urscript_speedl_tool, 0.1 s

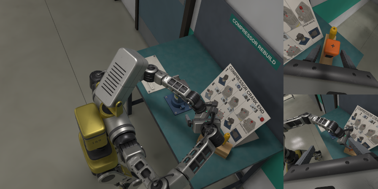R 301 1090 668, -6 59 81, 100 0 7, 110. L 432 1337 766, 61 71 -37, -53 1 -85, 66. Base. Camera 2343, 3 81 59, 100 -3 0

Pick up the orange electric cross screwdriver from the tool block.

speedl(in_tool([0.000, 0.000, 0.000, 0.00, 0.00, 0.00]), a=5) # right
rq_move(0) # right
speedl(in_tool([-0.014, 0.006, 0.074, 0.00, 0.00, 0.00]), a=5) # left
rq_move(103) # left
set_base([0.000, 0.000, 0.00])
